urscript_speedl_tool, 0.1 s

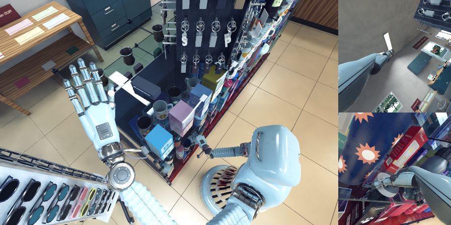R 176 1418 491, -7 98 16, -35 -17 92, 67, tips 78 55 112, 26 147 130, 6 131 128, -9 58 72, -21 59 66. L -248 409 274, -51 57 65, 11 79 -61, 54, tips 57 -141 61, 29 -204 87, 5 -218 91, -20 -206 88, -45 -176 76. Camera 1428, -5 87 49, 100 5 0

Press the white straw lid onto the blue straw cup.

speedl(in_tool([0.002, 0.006, -0.016, 0.00, 0.00, 0.00]), a=5) # right
rq_move(103) # right
set_thumb([-0.010, -0.002, 0.010]) # right
set_index([0.000, 0.000, 0.000]) # right
set_middle([0.000, 0.000, 0.000]) # right
set_ring([0.000, 0.000, 0.000]) # right
set_little([0.000, 0.000, 0.000]) # right
speedl(in_tool([0.000, 0.000, 0.000, 0.00, 0.00, 0.00]), a=5) # left
rq_move(128) # left
set_thumb([0.000, 0.000, 0.000]) # left
set_index([0.000, 0.000, 0.000]) # left
set_middle([0.000, 0.000, 0.000]) # left
set_ring([0.000, 0.000, 0.000]) # left
set_little([0.000, 0.000, 0.000]) # left
